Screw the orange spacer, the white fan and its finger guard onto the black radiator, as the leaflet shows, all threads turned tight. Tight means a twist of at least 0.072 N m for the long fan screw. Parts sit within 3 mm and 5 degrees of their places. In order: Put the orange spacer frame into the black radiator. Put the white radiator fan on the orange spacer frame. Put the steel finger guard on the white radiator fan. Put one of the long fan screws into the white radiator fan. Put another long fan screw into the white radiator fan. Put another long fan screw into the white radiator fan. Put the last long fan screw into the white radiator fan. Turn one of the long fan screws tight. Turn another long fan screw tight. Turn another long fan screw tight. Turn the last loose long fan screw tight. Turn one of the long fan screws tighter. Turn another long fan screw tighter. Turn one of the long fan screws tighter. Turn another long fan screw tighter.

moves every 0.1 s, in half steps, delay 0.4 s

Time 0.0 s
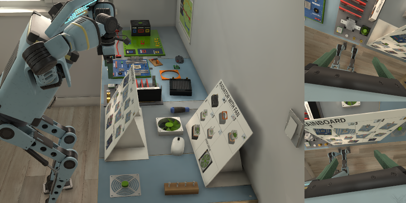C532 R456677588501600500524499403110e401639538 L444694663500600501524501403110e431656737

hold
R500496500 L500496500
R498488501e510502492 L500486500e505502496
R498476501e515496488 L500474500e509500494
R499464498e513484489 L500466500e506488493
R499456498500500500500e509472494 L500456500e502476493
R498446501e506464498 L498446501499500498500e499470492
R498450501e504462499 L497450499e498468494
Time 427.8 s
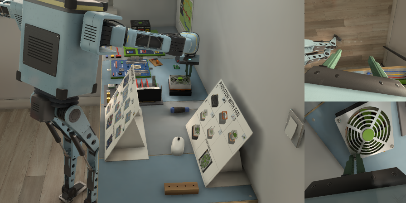C532 R559741709501600500402501520008e532666639 L344697766499600500520500598082e275651738

R503520499500500500518
R501510498
R500504500
R492500504499500502500
R492492504
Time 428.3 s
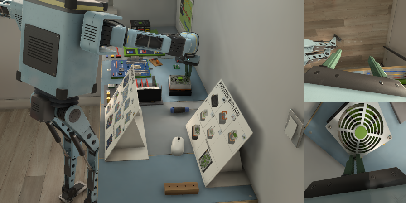C532 R559741709501600500407501536008e532666639 L344696766499600500520500598082e274651738

R497482501500492500500
R499470497500456500500
R494458494500416500500e508472484
R487448489500398500500
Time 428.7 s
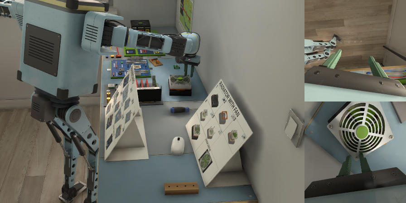C532 R560741708501600500407501537026e532666638 L345696766498600500520500598082e275652738

R482444485500394500500
R480440484500394500500
R481442483499394502500
R483448483499394502500
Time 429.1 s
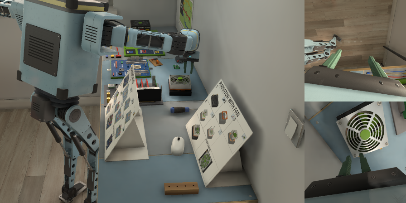C532 R558734708502600500400502505026e533662636 L345696766498600500520500598082e274652738

R484456486499396502500
R489470490498396499500e501482490
R494482494498402499500
R496492499499438502500
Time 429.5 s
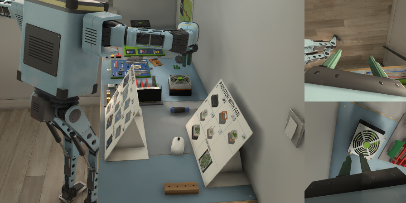C532 R554721704502600500427502431026e534656629 L344696766499600500520500598082e274652738

R498500499499478502500
hold
R500502500
hold
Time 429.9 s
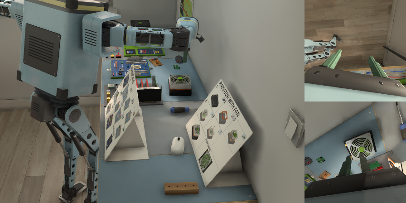C532 R552713702502600500496500400026e534653626 L344696766498600500520500598082e275652738

hold
hold
hold
hold
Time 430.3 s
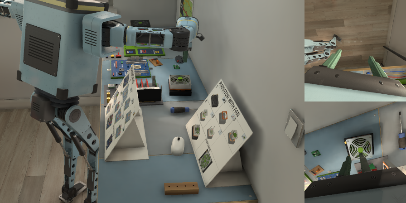C532 R552713702501600500506500400026e534653626 L344696766498600500520500598082e275652738

hold
hold
hold
hold
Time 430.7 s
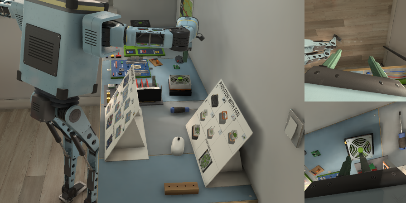C532 R552713702501600500506500400026e534653626 L344696766498600500520500598082e275652738

hold
hold
hold
hold
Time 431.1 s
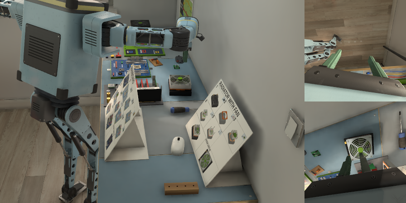C532 R552713702501600500506500400026e534653626 L344696766498600500520500598082e275652738

done
